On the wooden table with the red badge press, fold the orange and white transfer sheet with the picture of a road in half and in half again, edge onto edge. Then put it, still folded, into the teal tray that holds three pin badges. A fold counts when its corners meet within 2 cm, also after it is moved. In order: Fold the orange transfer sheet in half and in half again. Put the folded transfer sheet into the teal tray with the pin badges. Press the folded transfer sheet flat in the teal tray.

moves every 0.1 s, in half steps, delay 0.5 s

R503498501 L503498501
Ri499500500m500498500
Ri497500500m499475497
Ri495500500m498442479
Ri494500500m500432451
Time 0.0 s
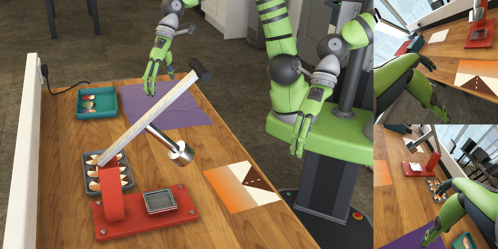C531 R479638538500600500453500412118t515472641i523610644m506610644e563552611 L577644463500600500547500589118t515527641i523390644m506390644e677549502

Ri495500500m502454449
Rm502482462
Rm501496484
Rm500499493
Rm500500497
Li499500500m500502500
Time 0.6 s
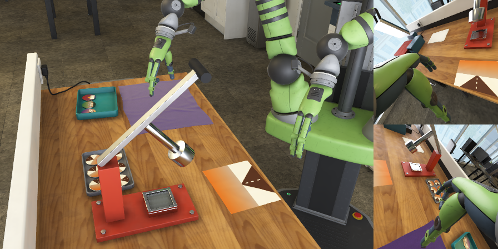C531 R479638538500600500453500412089t515472641i517610644m505542608e563552611 L577643463500600500547500589118t515527641i523390644m506390644e677550502

Li497500500m499521499
Li495500500m498554481
Li494500500m500567457
Li495500500m502550443
hold
Lm501505481
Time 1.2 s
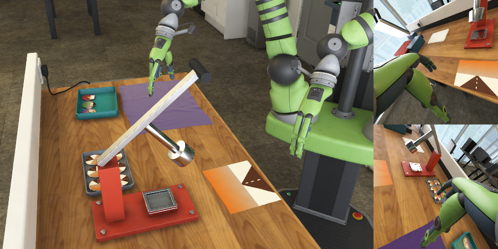C531 R479638538500600500453500412085t515472641i515610644m506534581e563552611 L577643463500600500547500589118t515528641i523390644m506390644e677550502

Lm500501494
Rt500501500i500499500 Lt500499500i500501500
R509502495498500497500t500506502i500494500 L507504496506504506500t500494502i500506500
R518512483496500493500t500511502i500488500 L509512488514512517500t500489502i500512500
R525522472493500488500t500511504i500488500 L514522480524520526500t500489504i500512500
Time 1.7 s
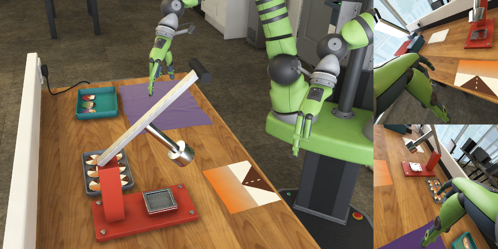C531 R479638538500600500453500412085t515472641i515610644m506534581e563552611 L577643463500600500547500589085t515528641i515390644m506466587e677550502

R529528463492500486500t500512501i500488500 L516526475529524532500t500488501i500512500
R528530461491500484500t500509499i500488500 L517530474530526533500t500490499i500512500
R528532461490498483500t500505498i500488500 L517528474531526535500t500495498i500510500
R528530464490498483500t500505500i500488500 L516528475530524533500t500495500i500505500
R527526466491498484500t500506501i500488500 L514524476527520531500t500497504i500503500e545528426
